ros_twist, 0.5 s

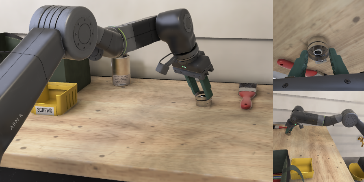R 372 789 40, 27 36 -89, -80 60 0, 41. Camera 515 -364 403, -27 92 -30, 96 27 -3

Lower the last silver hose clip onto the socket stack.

twist: {linear: {x: 0.000, y: 0.000, z: -0.006}, angular: {x: 0.01, y: 0.01, z: 0.00}}
gripper: {position: 0.061}
